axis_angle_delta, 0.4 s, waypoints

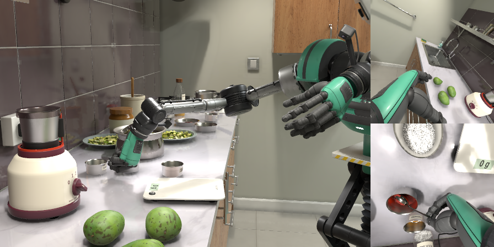R 564 -580 954, 40 -84 -38, 14 46 -88, 0, tips 15 41 124, 24 53 125, 7 53 125, -10 42 56, -22 42 51. L 441 7 1176, 55 -71 -44, -74 -66 15, 96, tips 15 12 123, 21 -106 124, 4 -106 125, -13 -107 122, -28 -104 102. Camera 1128 585 1318, -58 -80 -19, -81 59 0

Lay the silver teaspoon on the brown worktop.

right position: 0.1 0.1 0.5; rotation: -0.16 -0.96 -0.22 2.3; thumb: 0.2 1.3 -0.5; index: -0.1 -0.5 -0.2; middle: -0.1 -0.6 -0.3; ring: 0.0 0.2 -0.1; little: 0.0 0.0 0.0
left position: 0.0 0.0 0.0
